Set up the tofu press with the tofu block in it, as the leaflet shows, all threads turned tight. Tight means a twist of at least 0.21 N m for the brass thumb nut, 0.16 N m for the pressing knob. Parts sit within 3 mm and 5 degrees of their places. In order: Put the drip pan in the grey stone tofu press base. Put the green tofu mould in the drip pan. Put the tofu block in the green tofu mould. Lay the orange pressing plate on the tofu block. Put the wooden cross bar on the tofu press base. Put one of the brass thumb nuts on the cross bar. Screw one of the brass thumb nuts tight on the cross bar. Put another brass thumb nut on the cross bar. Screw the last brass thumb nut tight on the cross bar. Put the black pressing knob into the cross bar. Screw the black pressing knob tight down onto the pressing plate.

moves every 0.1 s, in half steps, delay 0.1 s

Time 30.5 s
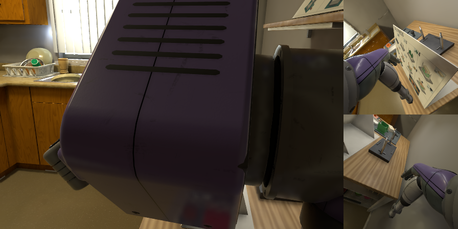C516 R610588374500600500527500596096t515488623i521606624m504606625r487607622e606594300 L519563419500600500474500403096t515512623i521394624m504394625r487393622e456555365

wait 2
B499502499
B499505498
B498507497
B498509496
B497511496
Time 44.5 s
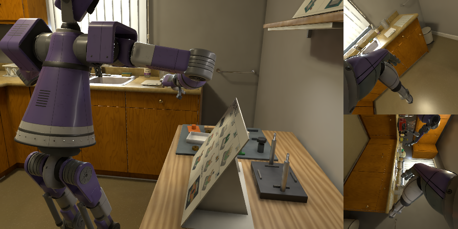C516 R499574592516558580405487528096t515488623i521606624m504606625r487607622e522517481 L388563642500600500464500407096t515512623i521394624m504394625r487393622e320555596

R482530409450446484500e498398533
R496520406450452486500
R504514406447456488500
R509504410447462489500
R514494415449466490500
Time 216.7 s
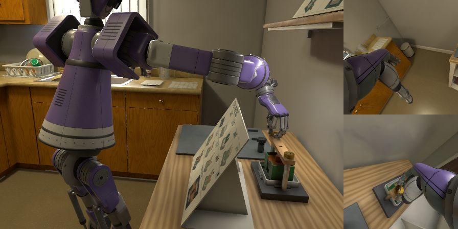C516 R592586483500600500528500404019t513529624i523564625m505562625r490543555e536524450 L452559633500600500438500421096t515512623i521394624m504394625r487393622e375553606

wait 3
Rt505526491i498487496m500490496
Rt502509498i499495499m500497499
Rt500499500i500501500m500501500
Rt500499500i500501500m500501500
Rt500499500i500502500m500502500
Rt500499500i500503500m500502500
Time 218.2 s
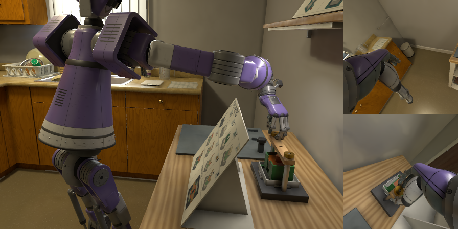C516 R592586483500600500526500403039t514521624i524577625m506571625r490542562e537524451 L452559633500600500438500421096t515512623i521394624m504394625r487393622e375553606

R500500500500482500500i500499500r500499503
R500500500500448500500i500495501m500501501
R500500498500414500500i500495500
R500500498500398498500i500496500
R498500500502400498500
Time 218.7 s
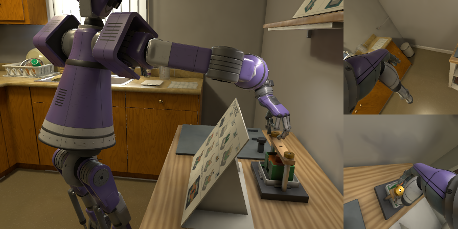C516 R592586482500600499567500426036t515521624i524573625m506571625r490540566e532518439 L452559633500600500438500421096t515512623i521394624m504394625r487393622e375553606

R498500500502436500500
Rm500501500
hold
hold
Rt500502500i500497500m500497500
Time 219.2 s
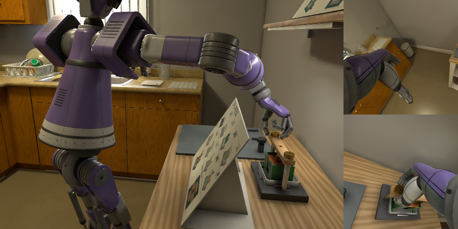C516 R592586482500600500590500456036t515521624i524572625m506572625r490540566e528513434 L452559633500600500438500421096t515512623i521394624m504394625r487393622e375553606

Rt500507500i500492500m500491500
Rt500511500i500488500m500488500
R500500502t500510500i500492500m500500499
Rt500500499i500499499m500497498
Rt502512496i499494497m499491496r500500499
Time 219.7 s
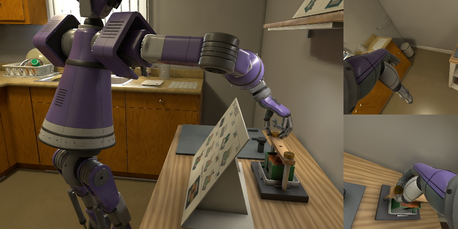C516 R592586482500600500590500456025t515527624i524566626m506567625r490540566e528513434 L452559633500600500438500421096t515512623i521394624m504394625r487393622e375553606

Rt503524491i498487495m499486495r500500497
Rt504531488i497482494m499485494
Rt503523492i498486495m500491496r500500497
R500500500500508500500t504520494i498487496m500493497r500500497
R500500500500520500500
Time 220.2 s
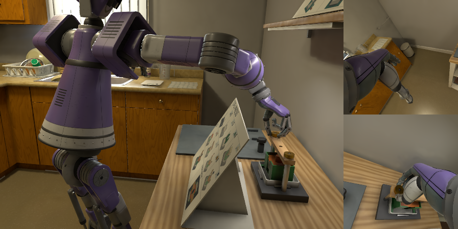C516 R592586482500600500589500453020t514529624i524565625m506562624r490540561e528514434 L452559633500600500438500421096t515512623i521394624m504394625r487393622e375553606

R500500500500548500500r500500497
R500502500500570502500t505522493i497487496m500492497
R500502500498550502500t507525491i497485495m500490496r500501497
R500500500498518500500t508529489i497484495m500488495
Rt510530488i497484494r500501498
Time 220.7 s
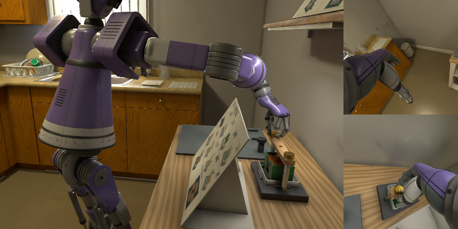C516 R592586483500600500564500423019t511529623i524563625m506563624r490541557e533520442 L452559633500600500438500421096t515512623i521394624m504394625r487393622e375553606

Rm499487494r500501499
R500502500500504500500t511530488i497484494
R500502500500524500500
R500500500500544502500
R500500500498554502500
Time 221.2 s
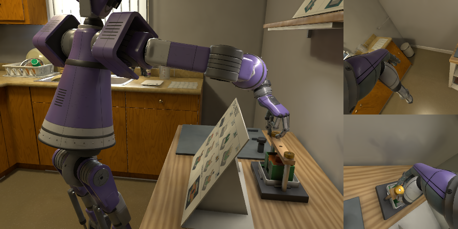C516 R592586483500600501551500414019t510529623i524563625m506563624r490542556e534522445 L452559633500600500438500421096t515512623i521394624m504394625r487393622e375553606

R500502500498554500500t513530488r500501499
R500500500500532500500
R500500498500512500500t517530488i496483494
hold
Rt518530487
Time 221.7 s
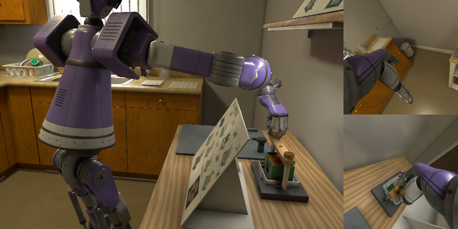C516 R592586483500600500528500404018t508530623i525563625m506562624r490543555e536525451 L452559633500600500438500421096t515512623i521394624m504394625r487393622e375553606

Rt514523492i497487495m500491496
Rt505508499i499495499m500497499
Rt500499500i500501500m500501500
Rt500499500m500501500
Rt501499500i499502500m500502500
Rt501499500i500503500m500503500
Rt503495500i500506500m500506500r500499502
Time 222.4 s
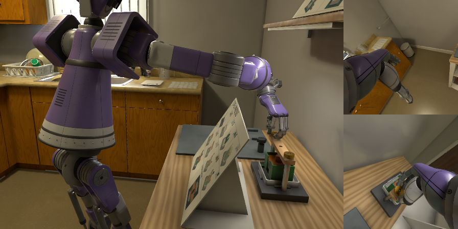C516 R592586482500600500527500404024t507526623i526566625m506565624r490543555e536525451 L452559633500600500438500421096t515512623i521394624m504394625r487393622e375553606

Rt506493501i499508500m500507501r500499505
Rt507494501i499508500r500499505
Rt505498501i498505500r500499505
R500500500500498500500t502501500i498503500r500499505
R500500500500494500500t501501500i499499500r500499505
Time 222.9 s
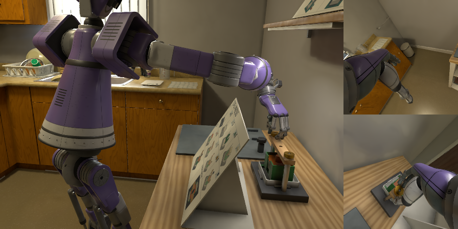C516 R592586483500600500528500404037t514521624i523575625m506571625r490541564e536525451 L452559633500600500438500421096t515512623i521394624m504394625r487393622e375553606

R500502500500482500500t501501500i500498500r500499503
R502500500500448500500i501497500m500501500
R500500500500416500500
R498500498502402500500
R498500500502404500500
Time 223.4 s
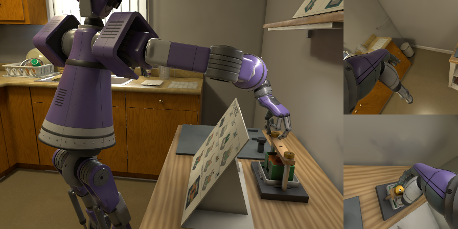C516 R592586482500600500580500440035t515522624i524572625m506572625r490540566e531518439 L452559633500600500438500421096t515512623i521394624m504394625r487393622e375553606

R498498500502438498500m501500501
hold
hold
hold
R502500500t500502500i500498500m500497500
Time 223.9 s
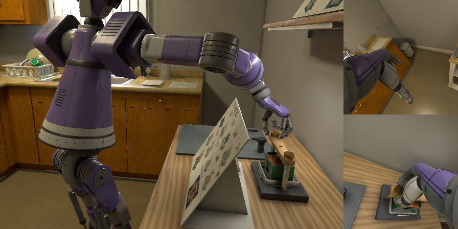C516 R592586483500600500590500456035t515522624i524572625m507572626r490540566e528513434 L452559633500600500438500421096t515512623i521394624m504394625r487393622e375553606

Rt500508500i500492500m500491500
Rt500511500i500489500m500488500
Rt500508500i500492500m499498499
Rt501506498i499500499m499495497
Rt501508497r500500498
Rt502513497i498494499m499488497r500500497
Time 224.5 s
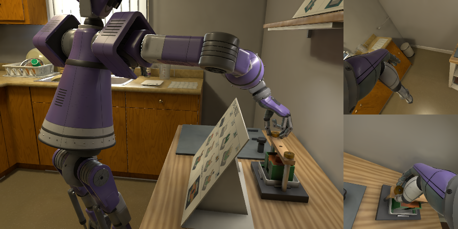C516 R592586483501600500590500456026t515527624i524567625m507569626r490540565e528513434 L452559633500600500438500421096t515512623i521394624m504394625r487393622e375553606

R500500500500508502500i499492498r500500497
R500502500500520502500t502514497i499492498m499487496r500501498
R498502498500550502500t502516496m499486495r500501498
R496502498498572502500t504518495
R496502498498554502500t507518495m498483494r500500498
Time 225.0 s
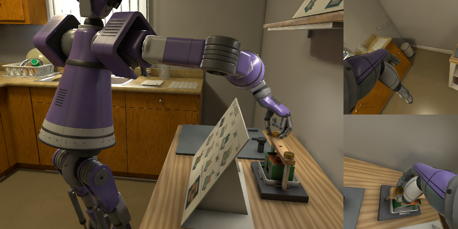C516 R593586483501600501576500435025t510527624i524564625m508571628r490541561e532519440 L452559633500600500438500421096t515512623i521394624m504394625r487393622e375553606

Rt508519495i499493498m497482494
Rt509520494i499493498m497481493
hold
Rt507516496i499494498m497485495
Rt502505499i500498499m498495499
Rt500499500i500501500m499501500
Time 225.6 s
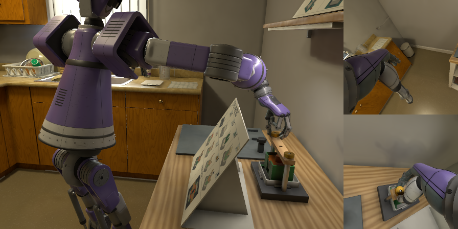C516 R593586483501600500565499424026t507528624i524563625m510573628r490541560e533520442 L452559633500600500438500421096t515512623i521394624m504394625r487393622e375553606

Rt500498500i500501500m499501500
Rt500498500i499502500m499502500
Rt500497500i500502500m500502500
Rt501495500i500505500m499502499r500500501
Rt504497500m498499498r500499503
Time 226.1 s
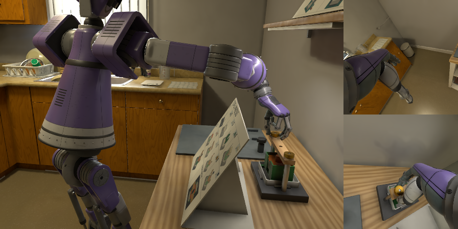C516 R592586483500600500564500424033t508524624i524567625m510577628r490541560e533520442 L452559633500600500438500421096t515512623i521394624m504394625r487393622e375553606

Rt506498500m497496497r500499504
Ri500502500m497493497r500500504
R498500500500500500500t503500500m497492497r500500503
R498500500500496500500m497491497
R498502500500486500500m497490497
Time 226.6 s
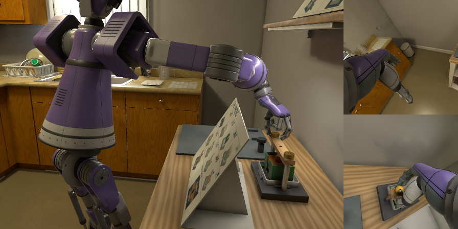C516 R593586483500600500567500425037t514522624i524571625m507577626r490540566e533520442 L452559633500600500438500421096t515512623i521394624m504394625r487393622e375553606

R498502500500460500500t501501500m497489497
R496500500500436500500i500500501m498489498
R496498500500426500500m500496498
R498498500502424500500t501510498i499496499m501497499r500500499
R500498502502422500500t500500501i500500499m501501501r500500501
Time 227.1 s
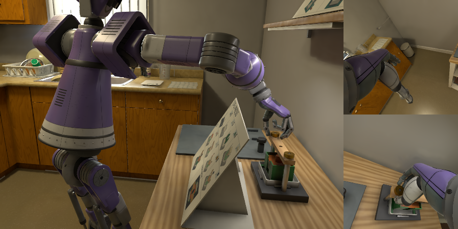C516 R593587483500600500596500470030t515525624i524570625m505569623r490540565e527511432 L452559633500600500438500421096t515512623i521394624m504394625r487393622e375553606

R500498500502428498500i500501500m501502502r500500501
R500498498502456498500t500496501
R500498498500484500500
R500498500500496500500t500499500
hold
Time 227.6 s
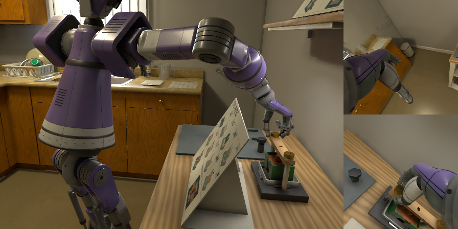C516 R593586483500600500600500505034t515522625i524571625m506571625r490540566e523505429 L452559633500600500438500421096t515512623i521394624m504394625r487393622e375553606

R500500500t500504500i500498500m500497500
Rt500510500i500492500m500492500
Rt500512500i500488500m500488500
Rt501508498i500497499m500497499r500500499
Rt502519493i499494497m500495496r500500497
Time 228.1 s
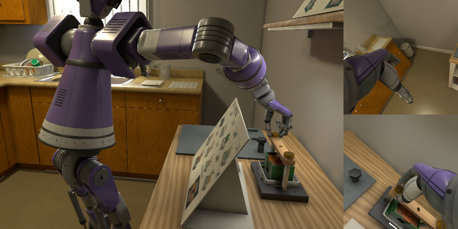C516 R592586483500600500600500505022t515528625i524566625m506564625r490540566e523505429 L452559633500600500438500421096t515512623i521394624m504394625r487393622e375553606

Rt503531487i498488495m499490494
Rt504531487i498486495m499488494r500500497
Rt504532487i497483495m499486495r500500497
Rr500500497
R502498500500508500500m500487495r500500497
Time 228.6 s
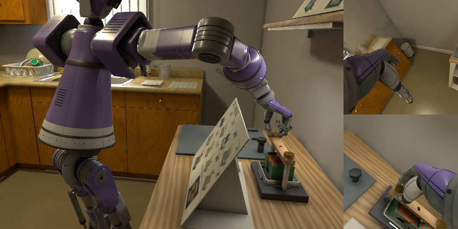C516 R592587483500600500600500504019t514530624i523565625m505563624r490540561e523505429 L452559633500600500438500421096t515512623i521394624m504394625r487393622e375553606

R502500500500520500500r500500497
R502500500500548500500
R502500500500570502500t507532486r500501498
R502500498498554502500
R500502496498520500500t513532487i498486495m499485494r500501499
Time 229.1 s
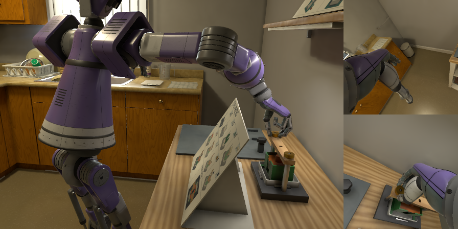C516 R593586483500600500593500465019t506530623i523562625m506564625r490541557e527511433 L452559633500600500438500421096t515512623i521394624m504394625r487393622e375553606

Rt516532486i498487495m499485493r500501499
hold
Rt513525491i498491496m500489495
R500500496t504509498i499497499m500496499
Rt499499500i499500500m500500501r500499501
Rt499499500i500501500m499501500
Rt500499500i500501500m500502500
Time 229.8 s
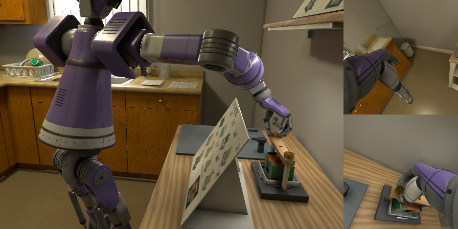C516 R593586483501600500593500464022t506528624i524564625m506565625r490541557e527512433 L452559633500600500438500421096t515512623i521394624m504394625r487393622e375553606

Rt500498500i500502500m500503500
Rt502493500i499505500m500506500r500500501
Rt505489500i500513500m500512500r500499504
Rt506491500i500511500m500514500r500499506
Rt505495501i500506501m500506501r500499506
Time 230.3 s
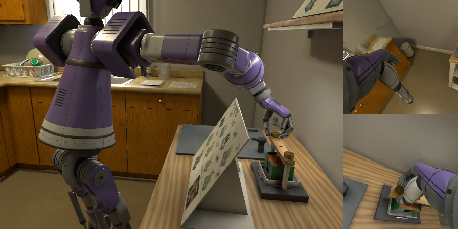C516 R593586482500600500593500464041t510519624i524574625m506575625r490540560e527512433 L452559633500600500438500421096t515512623i521394624m504394625r487393622e375553606

Rt504499501m500500501r500500504
Ri500499500m500497500
R500496502r500500501
R500478502r500500501
R500458502500498500500
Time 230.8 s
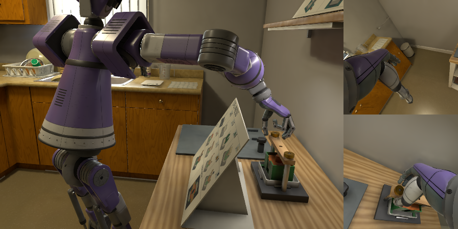C516 R593585483500600500593500464045t514517625i524576625m506577625r490540566e527511433 L452559633500600500438500421096t515512623i521394624m504394625r487393622e375553606

R501460510500490500500
R501474518500480500500
R504488524500472500500
R504496526500466500500
R504502526500462500500
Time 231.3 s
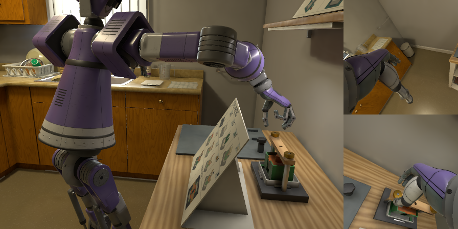C516 R593578487500600500598500480045t514517625i524576625m506577625r490540566e526509432 L452559633500600500438500421096t515512623i521394624m504394625r487393622e375553606

R504502524502462500500
R504502524502464500500
R504502526500464500500
R504500526500464500500
R504502526502464500500
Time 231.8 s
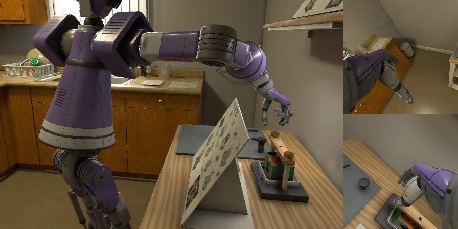C516 R594579495500600499598500520045t514517625i524576625m506577625r490540566e526509431 L452559633500600500438500421096t515512623i521394624m504394625r487393622e375553606

R504502524502464500500
R504504526502462498500
R504504526500464498500
R504506526500464500500
R504506526502462500500
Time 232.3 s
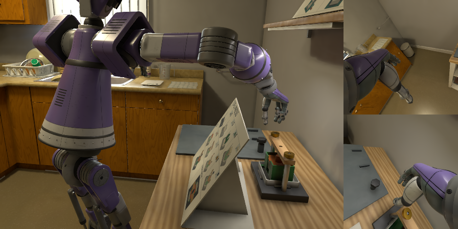C516 R595580501500600500587500549045t514517625i524576625m506577625r490540566e528511433 L452559633500600500438500421096t515512623i521394624m504394625r487393622e375553606

R504508528502462500500
R504510528500464498500
R504510526500464498500
R504510526500462500500
R506512526500462500500
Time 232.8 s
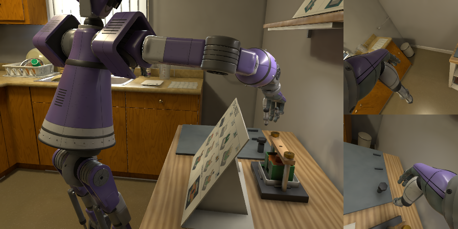C516 R596583508500600500564500576045t514517625i524576625m506577625r490540566e531517438 L452559633500600500438500421096t515512623i521394624m504394625r487393622e375553606

R506512528500462498500
R504512528500462498500
R504512526500464500500
R504512526500462500500e517524541
R504512526500464498500
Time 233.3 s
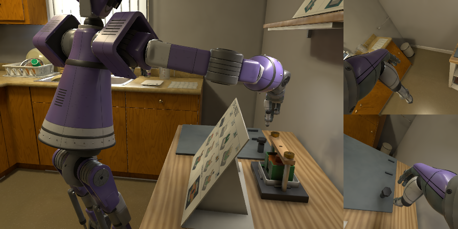C516 R596586516499600500533500594045t515517625i524576625m506577625r490540566e535525448 L452559633500600500438500421096t515512623i521394624m504394625r487393622e375553606

R504510524500466498500
R501508514500478500500
R500502506
hold
hold
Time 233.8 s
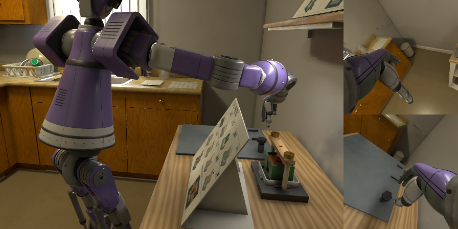C516 R597588520500600501513500599045t515517625i524576625m506577625r490540566e537528454 L452559633500600500438500421096t515512623i521394624m504394625r487393622e375553606

hold
Re502490500
Re502482500
Re504480500
Re504480502
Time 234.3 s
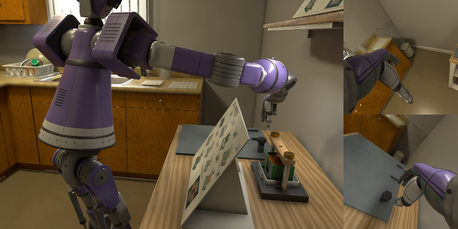C516 R597588520500600500513500599045t515517625i524576625m506577625r490540566e538525454 L452559633500600500438500421096t515512623i521394624m504394625r487393622e375553606

R500502500
Re502482502
Re504478504
R502498498500502500500
R500502498e502484504
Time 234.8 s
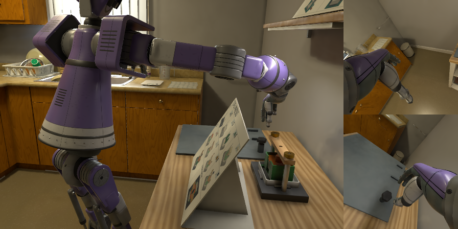C516 R597588520500600500514500599045t515517625i524576625m506577625r490540566e539521455 L452559633500600500438500421096t515512623i521394624m504394625r487393622e375553606

Re502482504
Re504480506
R498504502
R500498502e503482508
Re503482508
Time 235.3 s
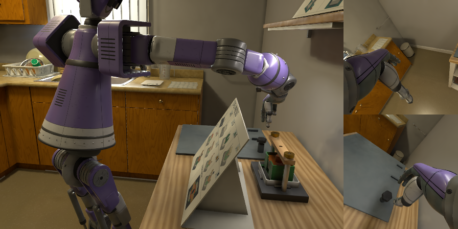C516 R597588520500600500514500599045t515517625i524576625m506577625r490540566e539516456 L452559633500600500438500421096t515512623i521394624m504394625r487393622e375553606

hold
hold
hold
hold
R498504500
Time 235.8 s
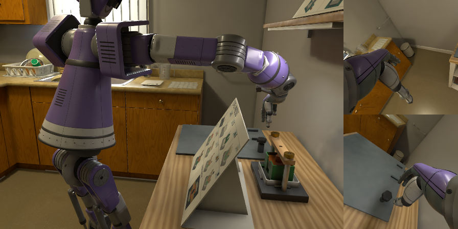C516 R597588520500600500514500599045t515517625i524576625m506577625r490540566e539515457 L452559633500600500438500421096t515512623i521394624m504394625r487393622e375553606

R494526502500498500500
R490550505
R490562505500498500500
R494562502
R496556500e501536514
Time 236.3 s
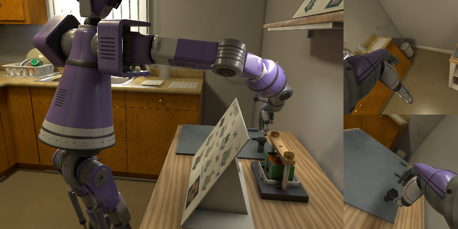C516 R595600521499600500512500599045t515517625i524576625m506577625r490540566e540520460 L452559633500600500438500421096t515512623i521394624m504394625r487393622e375553606

R500550498e499536512
R500530498e501522508
hold
hold
R500500500
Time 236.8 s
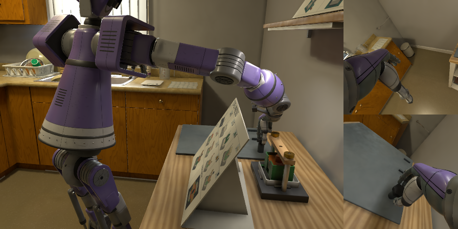C516 R595607521500600500512500599045t515517625i524576625m506577625r490540566e540525461 L452559633500600500438500421096t515512623i521394624m504394625r487393622e375553606

hold
Rt500505500i500495500m500496500
hold
Rt500505500i500495500m500496500
Rt500505500i500495500m500496500
Rt500505500i500495500m500496500
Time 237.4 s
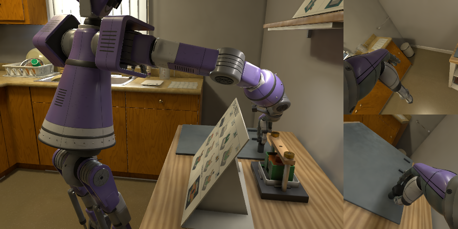C516 R595607521500600500512500599034t515522625i524571625m506572625r490540566e540525462 L452559633500600500438500421096t515512623i521394624m504394625r487393622e375553606

Rt501500500i499500500m500496500
Rm500496500
Rm500498500
Rt500511498i500494499m500498499r500500499
Rt500518496i500491498m500496498r500500497
